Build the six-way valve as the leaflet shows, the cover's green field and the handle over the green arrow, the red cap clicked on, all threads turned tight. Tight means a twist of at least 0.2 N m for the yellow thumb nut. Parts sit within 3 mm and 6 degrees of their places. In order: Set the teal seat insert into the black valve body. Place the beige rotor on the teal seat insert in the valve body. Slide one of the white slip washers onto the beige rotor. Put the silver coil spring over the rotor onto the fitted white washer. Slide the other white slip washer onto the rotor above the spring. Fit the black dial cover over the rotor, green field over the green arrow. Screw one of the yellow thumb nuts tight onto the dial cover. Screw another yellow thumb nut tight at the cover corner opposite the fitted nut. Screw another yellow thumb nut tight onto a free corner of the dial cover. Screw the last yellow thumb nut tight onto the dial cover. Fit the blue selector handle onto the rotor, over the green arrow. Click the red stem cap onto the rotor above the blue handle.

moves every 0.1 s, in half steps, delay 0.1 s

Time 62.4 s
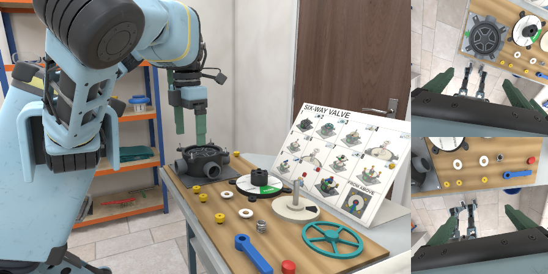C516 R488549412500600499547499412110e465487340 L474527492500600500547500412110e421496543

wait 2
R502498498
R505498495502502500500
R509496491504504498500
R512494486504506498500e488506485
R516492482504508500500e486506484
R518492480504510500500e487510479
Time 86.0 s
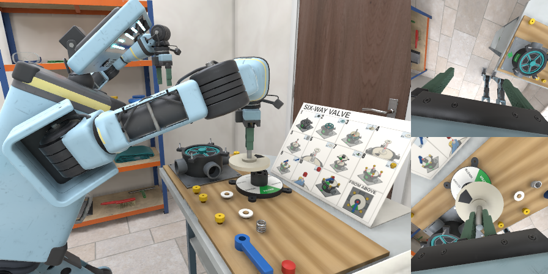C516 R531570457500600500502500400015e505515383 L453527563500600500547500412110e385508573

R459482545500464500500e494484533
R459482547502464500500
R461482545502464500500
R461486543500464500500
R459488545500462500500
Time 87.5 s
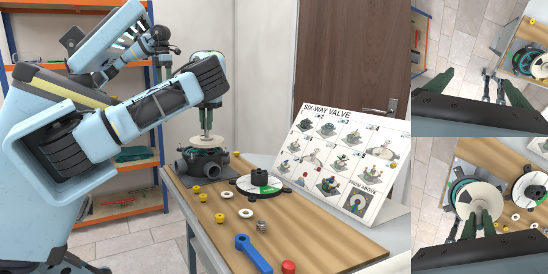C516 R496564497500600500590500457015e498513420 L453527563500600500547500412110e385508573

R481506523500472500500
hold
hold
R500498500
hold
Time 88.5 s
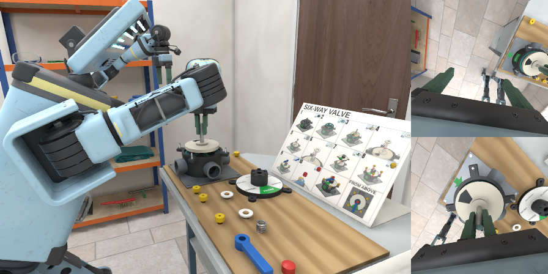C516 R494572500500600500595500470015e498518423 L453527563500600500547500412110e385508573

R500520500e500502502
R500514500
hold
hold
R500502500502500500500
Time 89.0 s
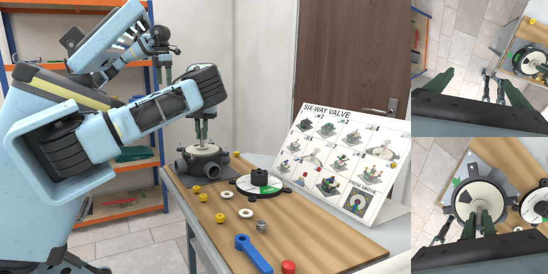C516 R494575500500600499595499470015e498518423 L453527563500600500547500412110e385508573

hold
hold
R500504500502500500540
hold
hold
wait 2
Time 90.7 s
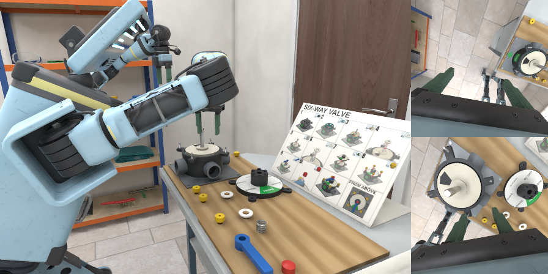C516 R502568478500600500593500463055e504515400 L453527563500600500547500412110e385508573

R529568420500506500500e518530417
R529568420500506500500e512530420
R529568420498506500500
R529570420498506500500
R527570422500506500500
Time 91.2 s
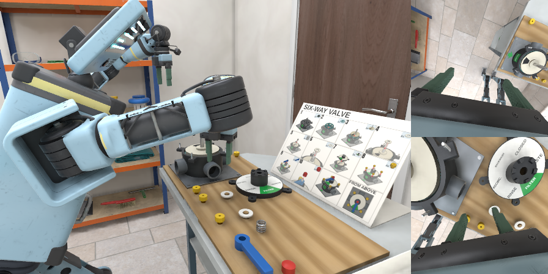C516 R509585458500600500591500458055e507522383 L453527563500600500547500412110e385508573

R522568435500506500500
R515562456500506500500
R509544477e500518482
R503520492e498500496
Re500498502
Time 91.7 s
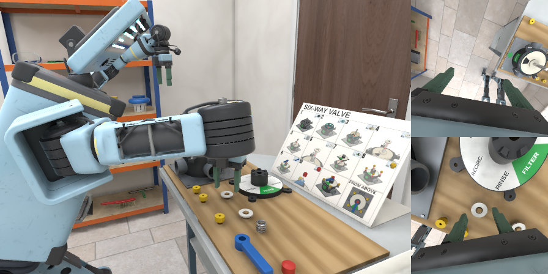C516 R513601445500600500589500454055e507531369 L453527563501600500547500412110e385508573

hold
hold
R500510500500502500500
R500520502
R498526502
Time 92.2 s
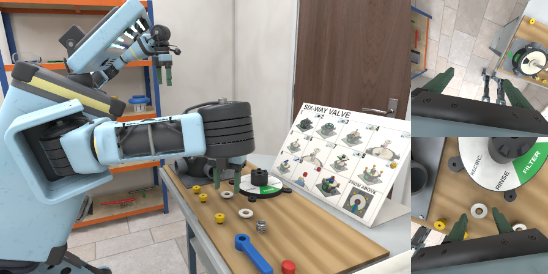C516 R513603445500600500589500454055e507532369 L453527563500600500547500412110e385508573

R498522502
R500514500
R500504500
hold
hold
hold
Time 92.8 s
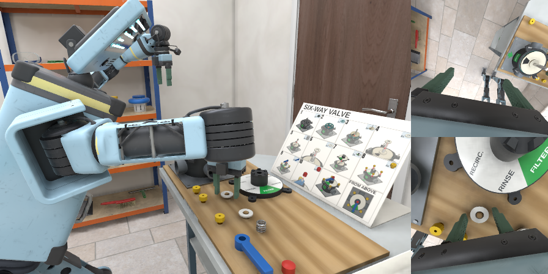C516 R513606445500600500589500454055e508534370 L453527563500600500547500412110e385508573

R500500500500500500460
R500500500500500500460
R500500500500500500460
R500500500500500500490
R500496500500500500490
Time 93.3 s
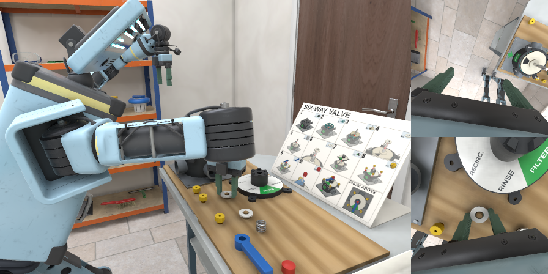C516 R513606445500600500589500454038e508534370 L453527563500600500547500412110e385508573

R500476500500500500490
R498452504
R491434523e498466516
R483426546e501460540
R477430563e501460560
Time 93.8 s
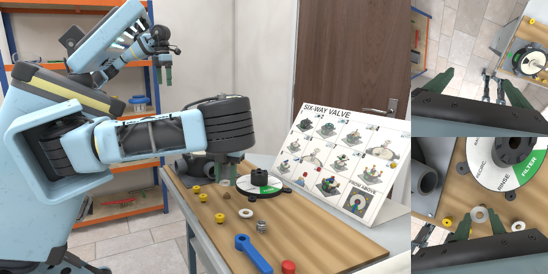C516 R512595448500600501589500454038e507529371 L453527562500600500547500412110e385508573

R474438572e500466568
R473440576e497466573
R473440576e493468575
R473440576e489470574
R473440576e483468577
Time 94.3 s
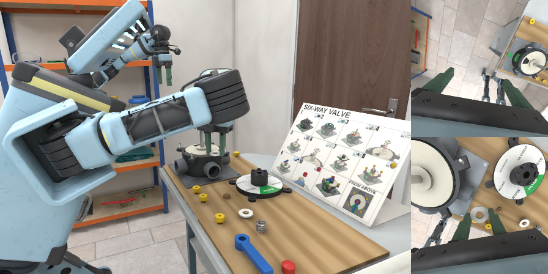C516 R504575471500600500588500453038e506518393 L453527563500600500547500412110e385508573

R473440576e479468575
R473442578e475472576
R471454580e470478584
R470466582500498500500
R474486572
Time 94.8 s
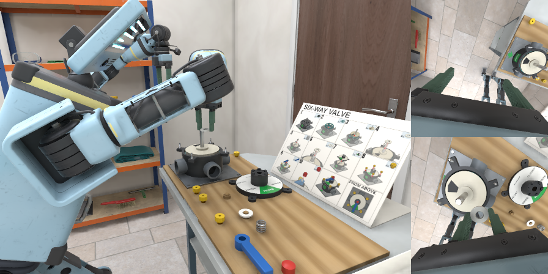C516 R496562493500600500589500454038e499511416 L453527563500600500547500412110e385508573

R480504553
R491508527
R497504508
hold
hold
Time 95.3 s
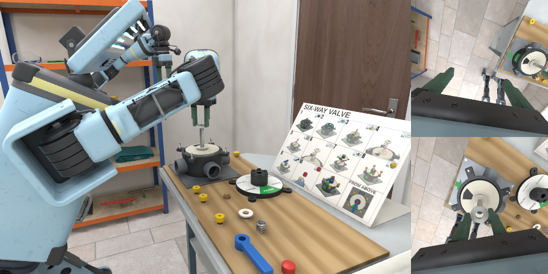C516 R494562500500600500589500454038e496512423 L453527563500600500547500412110e385508573

R502510500
R504520500
R504526498
R502530500
R500548500e506514499
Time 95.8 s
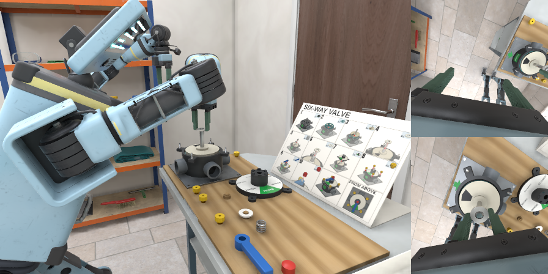C516 R494568500500600500589500454038e497515423 L453527563500600500547500412110e385508573

R500564500
R500560500
R500548500
R500532500
R500520500
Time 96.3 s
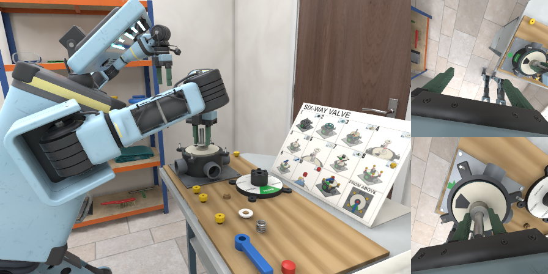C516 R494582500500600500589500454038e499521423 L453527563500600500547500412110e385508573

R500510500
R500504500
hold
hold
R500502500500500500511
hold
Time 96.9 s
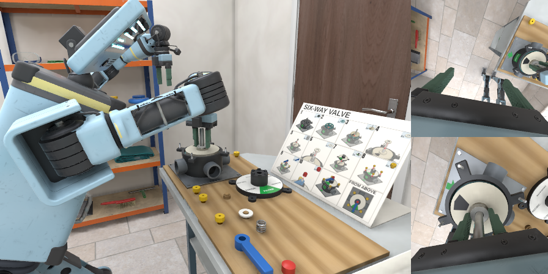C516 R494583500500600500589500454040e499522423 L453527563500600500547500412110e385508573

hold
hold
R500484500
R500458500
R500430498e489462493
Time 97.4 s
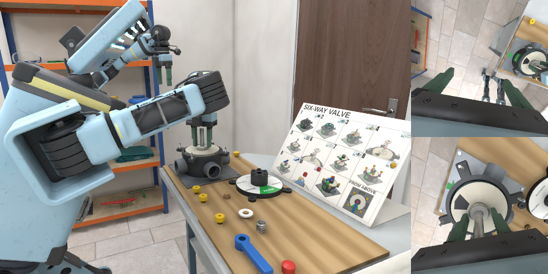C516 R494581500500600500589500454049e499521423 L453527563500600500547500412110e385508573

R500408496e485452492
R507414475e495460476
R521442441e513472442
R536480413e526488416
R539510403e531504406
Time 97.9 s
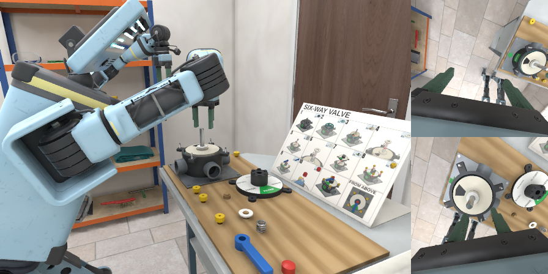C516 R498562488501600500589500454049e500511411 L453527563500600500547500412110e385508573

R537528403e529516404
R537534405e523520405
R537540405e517524405
R537538405e511526408
R537538405e505528407
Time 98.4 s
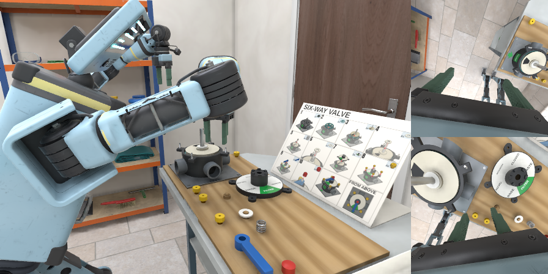C516 R508570464500600500589500454049e505515389 L453527563500600500547500412110e385508573

R537538405e499530407
R535538405e491526408
R537538405
R537536405
R537538405
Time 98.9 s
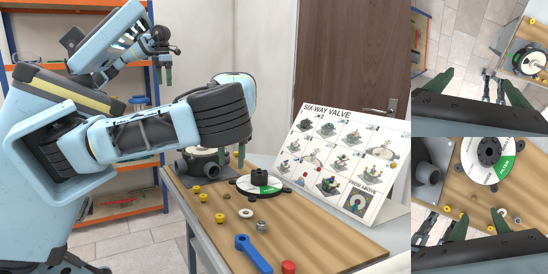C516 R517580438500600500589500454049e504523364 L453527563500600500547500412110e385508573

R537538405
R537538405e467524425
R537538405
R537538407
R531542422
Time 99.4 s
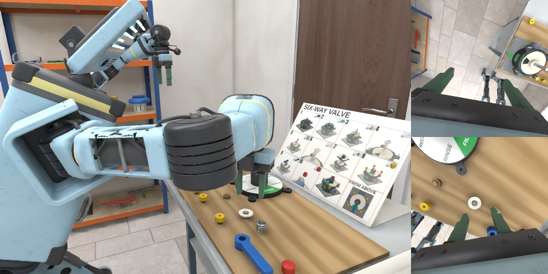C516 R528592408500600500589500454049e494534339 L453527563500600500547500412110e385508573

R520546447
R513538470500502498500
hold
hold
R500500500
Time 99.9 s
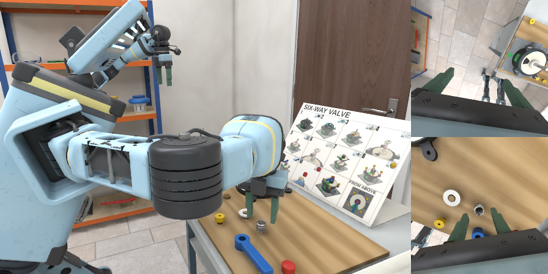C516 R531599401500600500589500454049e491537335 L453527563500600500547500412110e385508573

hold
R500508502
R500522504
R500532504
R500532504
R500524502
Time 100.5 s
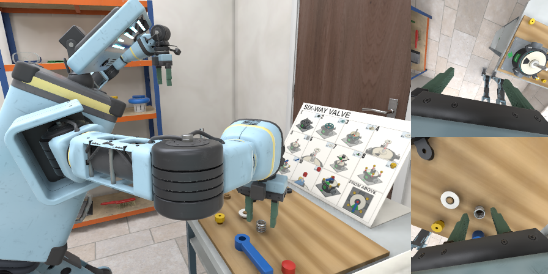C516 R531604401500600500589500454049e492538335 L453527563500600500547500412110e385508573

R500512500
hold
hold
R500500500500500500460
R500500500500500500460
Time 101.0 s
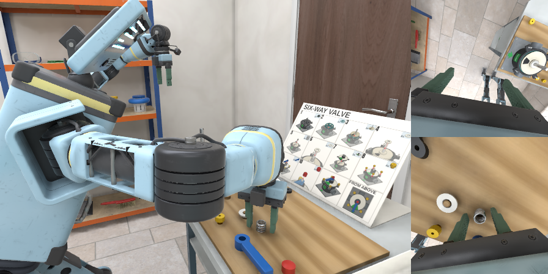C516 R531607401500600500589500454043e492539336 L453527563500600500547500412110e385508573

R500500500500500500460
R500500500500500500472
R500494500
R500472500
R497448506e500482500
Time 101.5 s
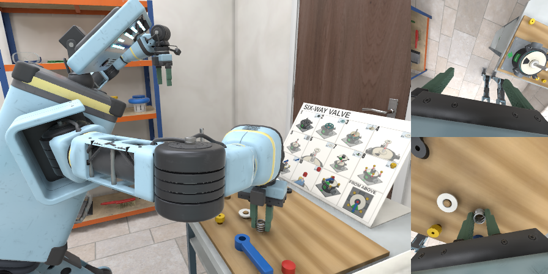C516 R531604401500600500589500454024e492539336 L453527563500600500547500412110e385508573

R486438536e510474519
R474440568e525470539
R466450585500502502500e533470554
R465456591500504502500e534470560
R465460593e532468567
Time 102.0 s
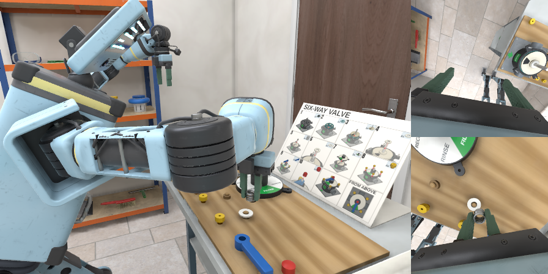C516 R525589419500600500588500452024e498531346 L453527563500600500547500412110e385508573

R463460595500502500500
R463460595500502500500
R463460595
R463462593500502500500e516466585
R465462593e510464585
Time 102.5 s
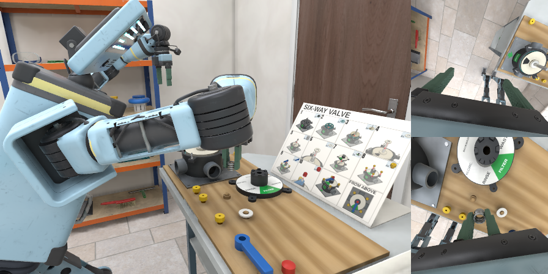C516 R515578445500600499587500451024e505522369 L453527563500600500547500412110e385508573

R465460593502502500500e506470586
R463460593e501472589 L500500500
R463462593500502502500e495472591
R463462595500504500500e489476594
R465460595e483478593
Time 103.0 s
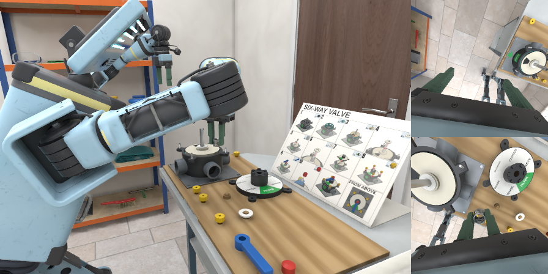C516 R506569469500600500586500449024e505516389 L453527563500600500547500412110e385508573

R465462593500502500500e475476594
R463464595
R465474593502502500500
R469492578
R477504559500502500500
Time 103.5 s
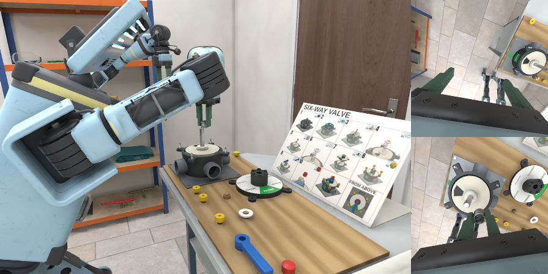C516 R495560496500600500585500447024e497511419 L453527563500600500547500412110e385508573

R490506531
hold
R500500500502500500500
hold
hold
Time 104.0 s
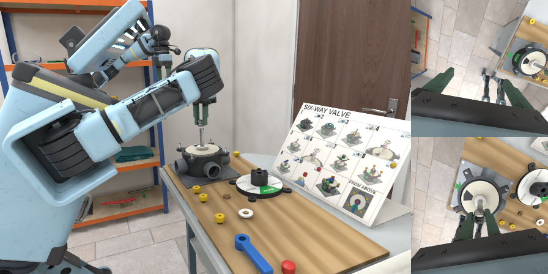C516 R494561500500600500584500446024e496512423 L453527562500600500547500412110e385508573

R502510498
R504520498
R504524498e503504496
R502528500
R500546500
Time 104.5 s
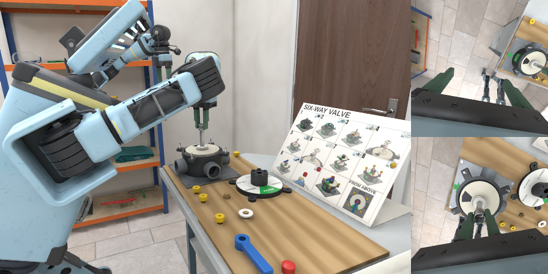C516 R494566500500600500584500446024e497513423 L453527563500600500547500412110e385508573

R500562500
R500556500
R500544500
R500530500
R500520500
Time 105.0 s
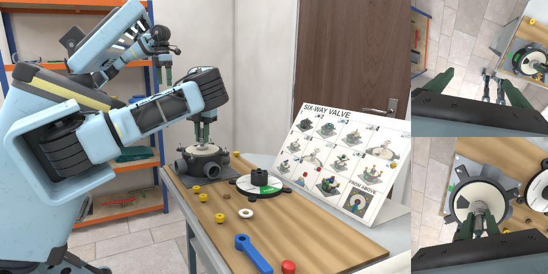C516 R494579500500600500584500446024e499519423 L453527563500600500547500412110e385508573

R500510500e498496502
Re498494500
hold
hold
R500500500500500500531
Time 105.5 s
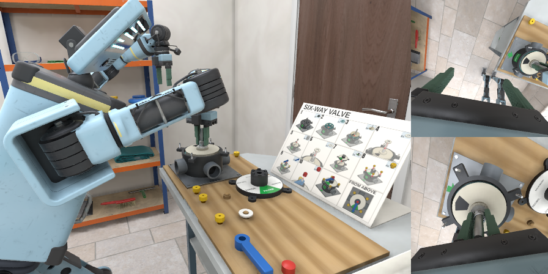C516 R494580500500600500584500446024e499520423 L453527563500600500547500412110e385508573

hold
hold
hold
hold
hold
R500486500
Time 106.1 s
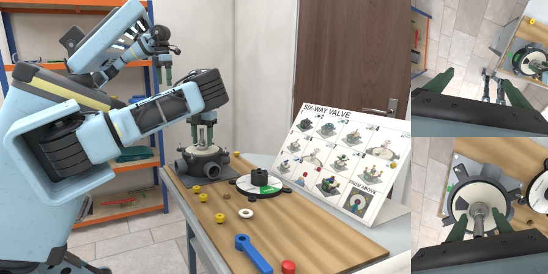C516 R494581500500600500584500446055e499520423 L453527563500600500547500412110e385508573

R500462500
R502436498
R501414492
R510422469e496458470
R523452437
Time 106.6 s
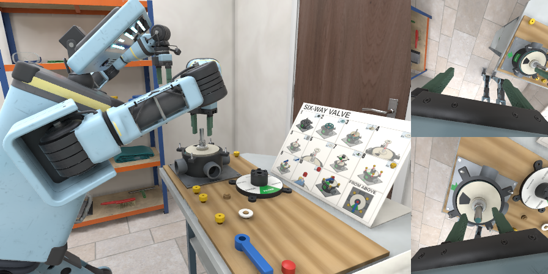C516 R495565499500600500584500446055e497512419 L453527563500600500547500412110e385508573

R532488414
R535518407
R533536407e527516410
R532542412e519514411
R532544414
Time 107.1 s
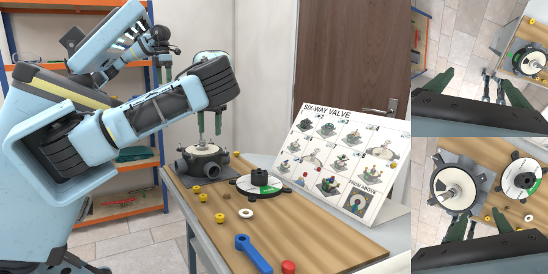C516 R503567475500600500584500446055e504514395 L453527563500600500547500412110e385508573

R532546412
R534546411
R534546411
R532546412e494524418
R532544414
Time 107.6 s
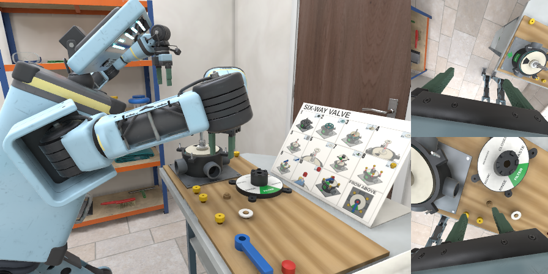C516 R511578453500600500584500446055e506521375 L453527563500600500547500412110e385508573

R532544414
R534546411
R534546413
R532546416e473528431
R526548428e475522443
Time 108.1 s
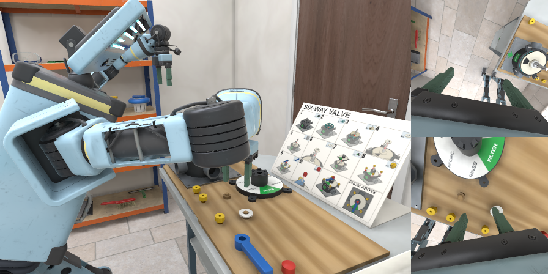C516 R521592426500600500584500446055e500531350 L453527563500600500547500412110e385508573

R516548452
R509538475
R505518491
hold
hold
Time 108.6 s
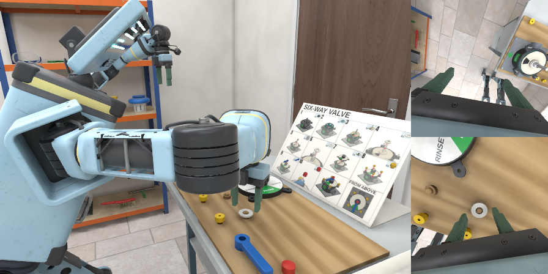C516 R524601417500600500585500447055e498535345 L453527563500600500547500412110e385508573

hold
R500512500
R498524500
R498528502
R500524502
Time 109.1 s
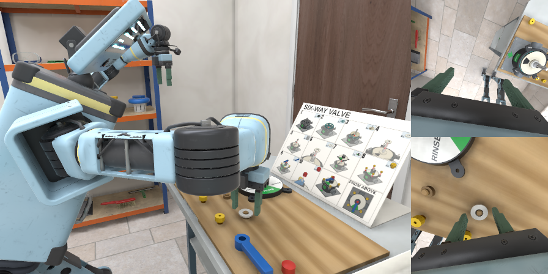C516 R524605417500600500584500447055e498536345 L453527563500600500547500412110e385508573

R500514500
hold
R500500500
hold
R500500500500500500460
R500500500500500500460
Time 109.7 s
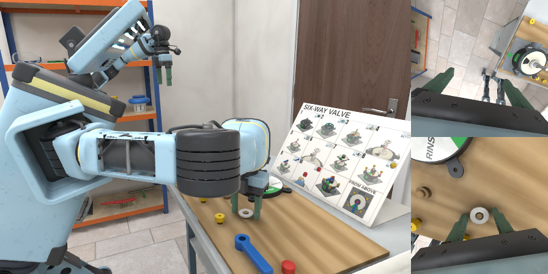C516 R524607417500600500584500447050e498537346 L453527563500600500547500412110e385508573

R500500500500500500460
R500500500500500500460
R500496500
R500474500
R499450506
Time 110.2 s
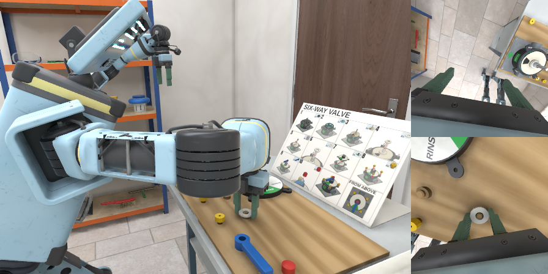C516 R524604417500600500584500447039e498536345 L453527563500600500547500412110e385508573

R488438532e506468519
R477436559
R471444576
R468454584
R468458588
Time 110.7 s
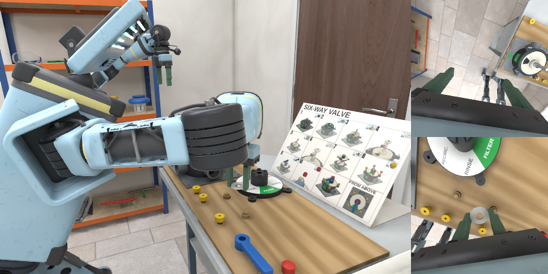C516 R519590431500600500584500446039e501529353 L453527563500600500547500412110e385508573

R468458588e518464580
R466456589
R466456589
R466458589
R468458586
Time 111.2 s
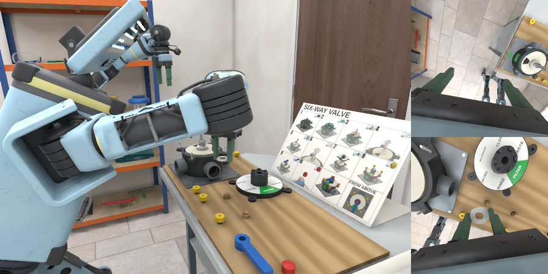C516 R510578455500600500584500446039e506521376 L453527563500600500547500412110e385508573

R468456586e492470586
R468456586e487470588
R468458588e482476587
R466460589e476478587
R467466591e471482592
